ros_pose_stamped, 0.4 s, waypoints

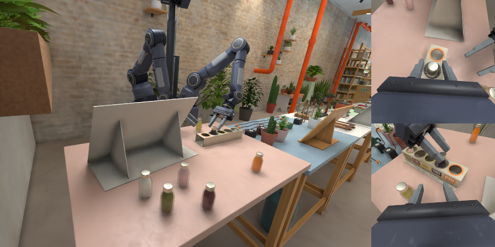R 343 198 78, 24 80 -55, 96 -29 0, 50. L 412 299 92, 54 -53 -65, -70 -71 0, 46. Base. Camera 1294 115 403, -94 3 -33, 0 100 9
right_pose: {position: {x: 0.3426, y: 0.1978, z: 0.0785}, orientation: {x: -0.707, y: -0.524, z: -0.381, w: 0.282}}
right_gripper: {position: 0.0500}
left_pose: {position: {x: 0.4120, y: 0.2986, z: 0.0921}, orientation: {x: 0.842, y: -0.345, z: 0.385, w: 0.155}}
left_gripper: {position: 0.0461}
base: {forward: 0.0000, left: 0.0000, turn_left: 0.000}

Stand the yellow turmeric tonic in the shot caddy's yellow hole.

right_pose: {position: {x: 0.3286, y: 0.1884, z: 0.1228}, orientation: {x: -0.685, y: -0.559, z: -0.364, w: 0.293}}
left_pose: {position: {x: 0.4302, y: 0.3418, z: 0.1352}, orientation: {x: 0.842, y: -0.345, z: 0.386, w: 0.155}}
